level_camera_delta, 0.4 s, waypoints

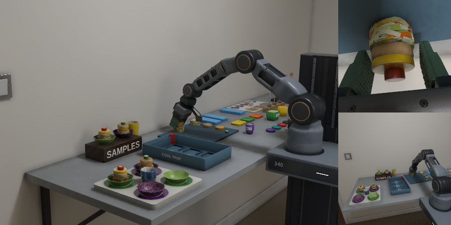R 44 560 2141, -37 90 23, -53 -1 -85, 61. Base. Camera 609, 0 23 97, 100 -1 0

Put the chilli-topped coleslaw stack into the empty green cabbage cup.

R501506501501500500493 B500500500
